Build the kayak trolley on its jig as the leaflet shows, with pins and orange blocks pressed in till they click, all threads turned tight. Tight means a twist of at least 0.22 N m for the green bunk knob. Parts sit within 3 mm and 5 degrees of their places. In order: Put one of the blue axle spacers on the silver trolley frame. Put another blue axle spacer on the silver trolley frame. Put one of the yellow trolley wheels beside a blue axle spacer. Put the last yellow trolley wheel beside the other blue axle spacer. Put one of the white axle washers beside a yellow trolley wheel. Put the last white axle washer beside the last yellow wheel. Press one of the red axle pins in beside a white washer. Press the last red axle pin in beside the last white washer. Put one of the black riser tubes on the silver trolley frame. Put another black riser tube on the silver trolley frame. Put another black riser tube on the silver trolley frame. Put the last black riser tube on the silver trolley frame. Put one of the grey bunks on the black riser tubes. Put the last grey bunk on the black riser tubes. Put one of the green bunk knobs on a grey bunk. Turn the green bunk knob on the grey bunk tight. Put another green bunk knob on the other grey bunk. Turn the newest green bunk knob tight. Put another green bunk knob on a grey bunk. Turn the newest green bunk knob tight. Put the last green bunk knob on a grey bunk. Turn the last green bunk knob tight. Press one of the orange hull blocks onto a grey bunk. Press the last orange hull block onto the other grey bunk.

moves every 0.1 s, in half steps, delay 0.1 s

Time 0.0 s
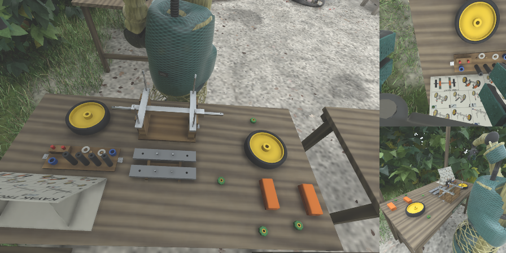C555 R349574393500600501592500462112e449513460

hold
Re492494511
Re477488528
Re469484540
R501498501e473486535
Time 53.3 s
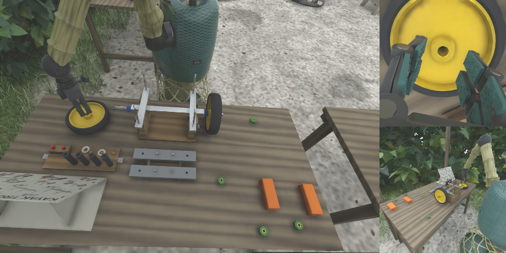C555 R387664390500600500563500422052e448519445

R501534501
R501534501
R500528500500500500500
R501524501
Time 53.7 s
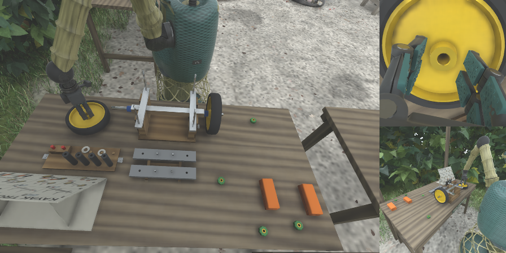C555 R388672390500600500563500422052e444521441

R501516501
R500510500
hold
hold
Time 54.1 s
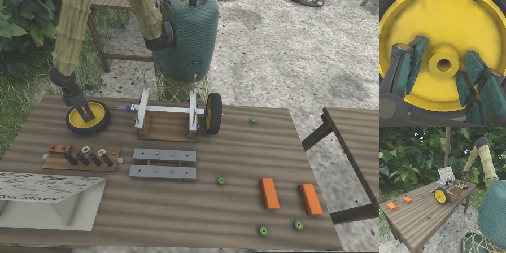C555 R388675390500600500563500422052e442522440

R501498501500500500470
hold
hold
hold
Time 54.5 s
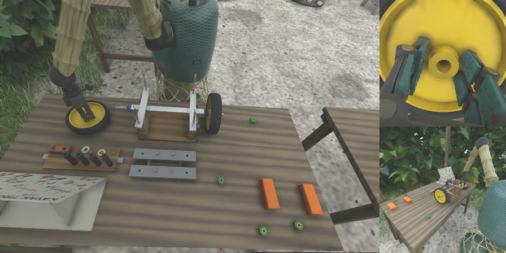C555 R388675390500600500563500422034e443522440

hold
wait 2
R500492500
R500484500
R501466501
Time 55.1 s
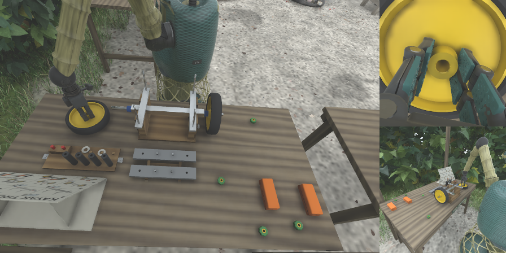C555 R387675390500600500563500422034e443522440

R503452500501500499500
R503444500501502493500
R503448500504506487500e503488520
R506458500510510476500e497502494
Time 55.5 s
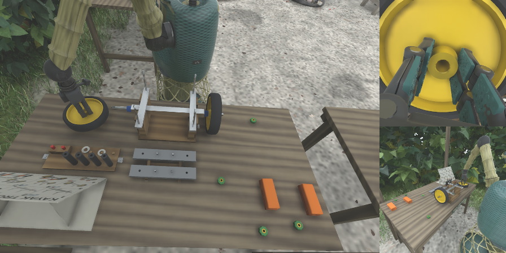C555 R388665390504600501562499421034e446518445

R511468497513512465500e493518467
R514480497516516453500e463530458
R513488499520520443500e439542451
R511492500521522439500e422550448
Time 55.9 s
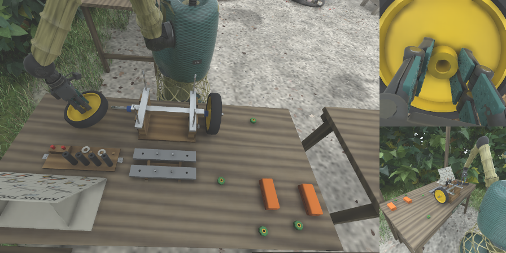C555 R391659390533594509551491415034e439524438

R514492497523522438500e400550465
R516490499523522438500e384550483
R514490500523522438500e381554492
R516490499521522436500e383558496
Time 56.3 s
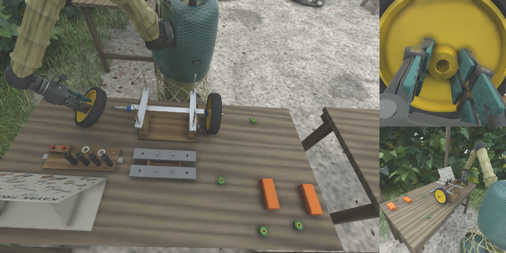C555 R393657390573567514530486406034e417535433

R517490497521522436500
R516492499521522439500
R516492499520520446500
R518496499517516455500
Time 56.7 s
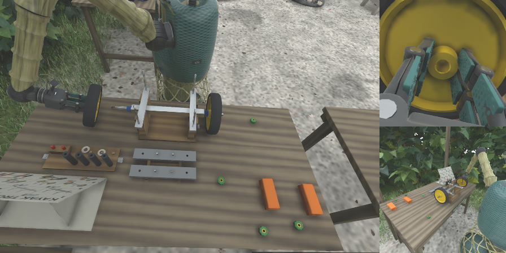C555 R397656389597522506507494400034e396547434

R524500499513512465500
R528504500508510475500
R531508503504506484500
R533508504501502493500
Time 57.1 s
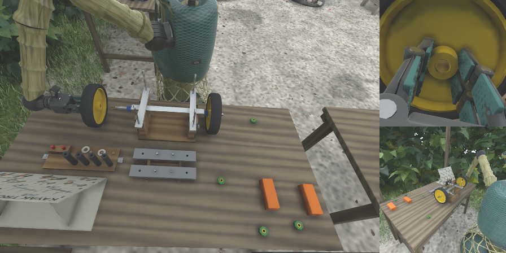C555 R401657388600502499499500400033e389552434

R531508503
R524506501
R514504503
hold
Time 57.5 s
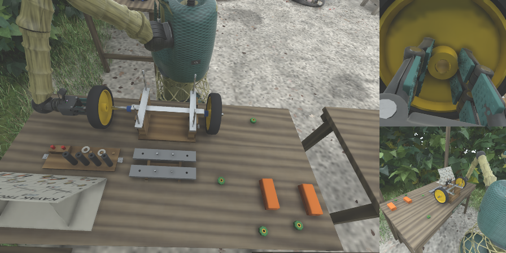C555 R406659388600501499499500400033e390552433

R501500501
hold
hold
R496502499500502497500
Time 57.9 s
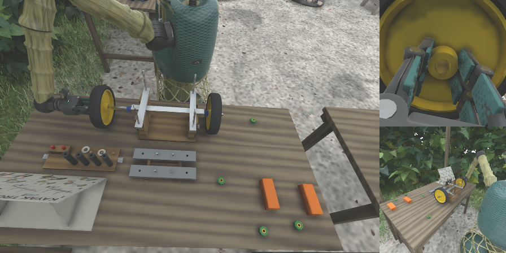C555 R407659388600501499499500400033e389553433

hold
hold
R508496503
R513496504501500499500
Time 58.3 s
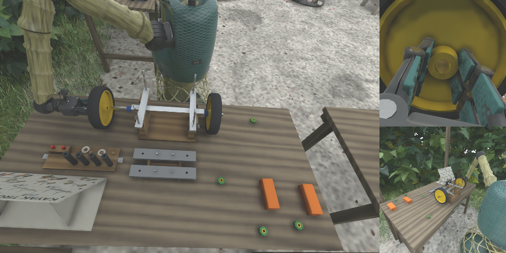C555 R407660388600500498498500400033e389553433

R516496504e501504493
R518498504500500497500e501504493
R523498503
R523500503
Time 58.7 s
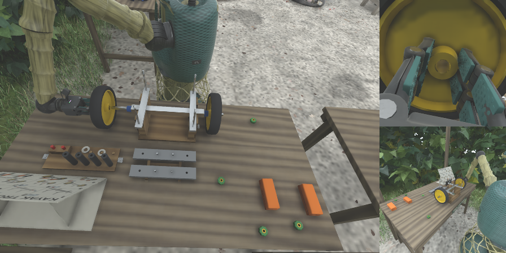C555 R410659389600499498498501400033e390553432

R521500501
R523500500
R527498499
R531498500
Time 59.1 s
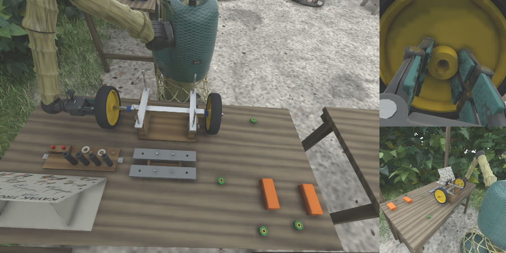C555 R415660389600498498498501400033e391552432

R531498500
R528498500
R525498500
R527498501
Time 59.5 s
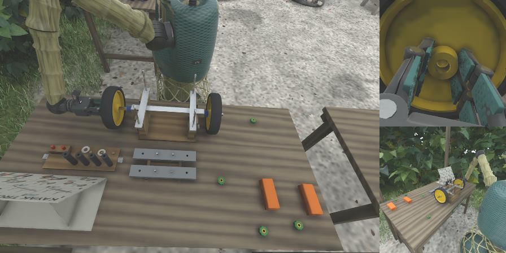C555 R422659388600499498498501400033e393551432

R530498501
R527498501
R523498500
R517498500
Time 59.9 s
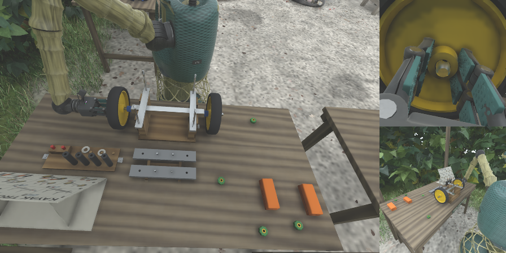C555 R427659388600499498498500400033e395550431

R511498500
R508498500
R506498500
hold
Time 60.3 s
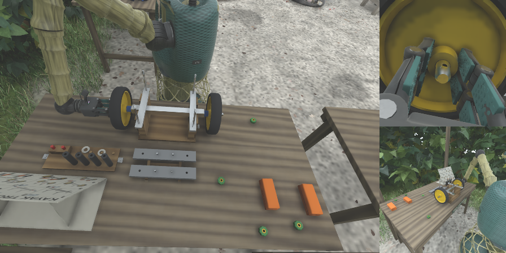C555 R429659388600499498498500400033e395549431

R503498500
hold
hold
R503500500500500500518
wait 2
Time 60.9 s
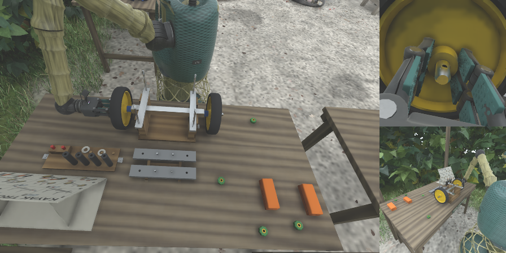C555 R429659388600499498498500400038e395549431

hold
hold
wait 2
R499498501
hold
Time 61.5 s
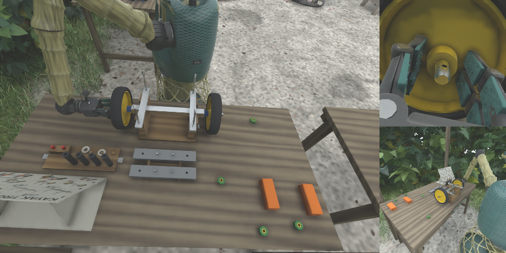C555 R429660388600499498498501400052e395549431

hold
R501498501
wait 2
R494498500
R486494500e501500499
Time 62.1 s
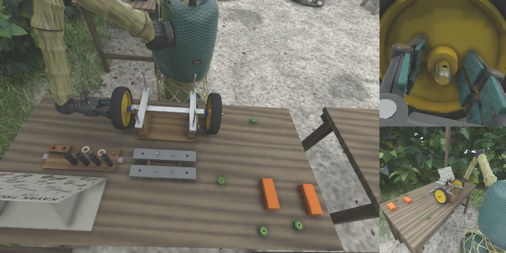C555 R428659388600499498498501400052e395549431

R470490501e500498503
R460486500
R455484497496496504500
R458484489490490510490
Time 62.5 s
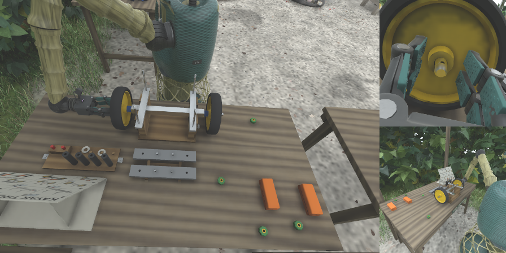C555 R420657388600500499499499400052e395549433

R467488479483484517500
R479492470477478525500
R491498460469470534500
R501500451463464540500e561476479
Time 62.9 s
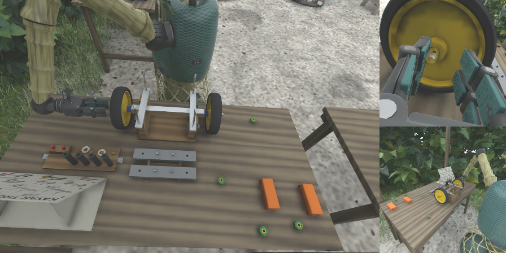C555 R415655382597520514518484403042e399546431

R506502446462462544500
R506502446459460547500
R506502446459460547500
R504502445459460547500
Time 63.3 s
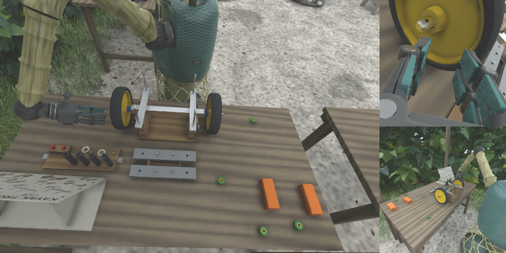C555 R415656370577557530553470421042e416539427

R506502443459460547500
R506500443459460547500
R504500445458462545500e599466506
R503502443458462545500e599468508
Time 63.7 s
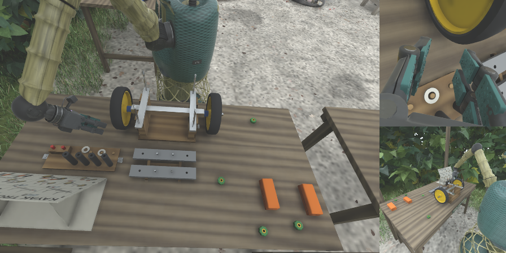C555 R415656357543587526583474451042e435533426

R503504446460464545500
R503508452465466541500
R501512462470472533500
R501518470476478524500
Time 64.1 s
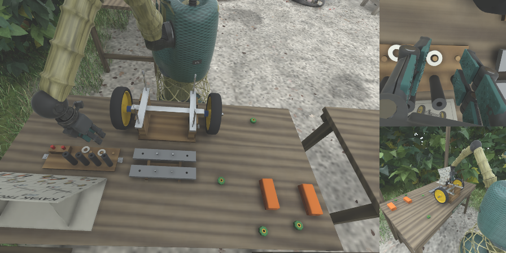C555 R415658346510599509598492480042e452529428

R500526480482486518500
R500532489489492511500
R501532496494496506500
R500532500
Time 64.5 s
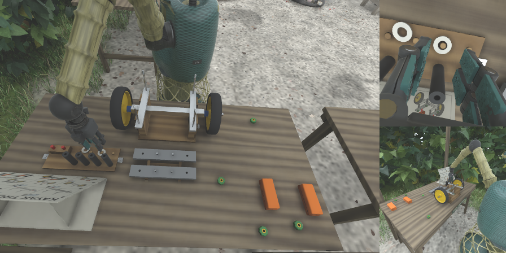C555 R415665343500600500599500488042e456529426

R500524503
R501514501
hold
hold
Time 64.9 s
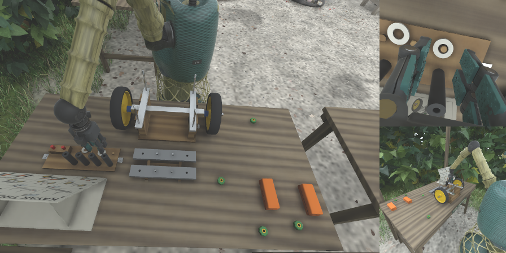C555 R416668343500600500599500488042e455531424

hold
R500504500
R500510500
R501522501
R500530503
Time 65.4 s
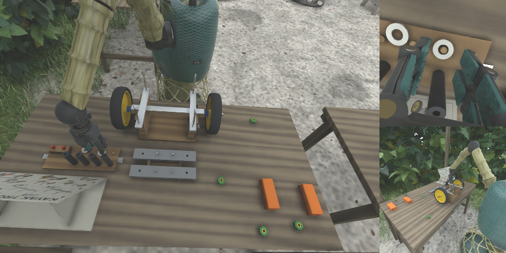C555 R416672343500600500599500488042e454532423

R499534501
R500532500
R501528501
R501524501
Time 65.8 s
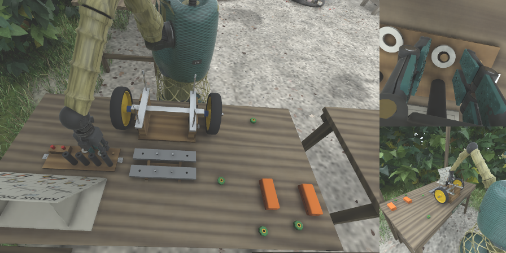C555 R415679343500600500599500488042e453535419

R500516503
R500510500
hold
hold
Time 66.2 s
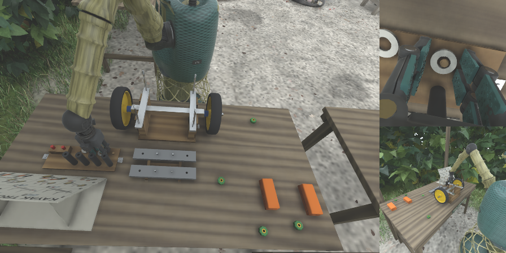C555 R415681343500600500599500488042e452536418

R501498501500502500478
hold
hold
R500500500
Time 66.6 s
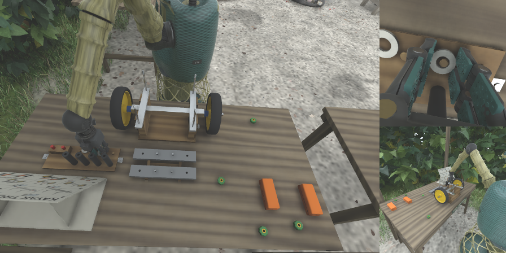C555 R415680343500600500599500487029e453536418

hold
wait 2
R501492501
R501482501
R501464501
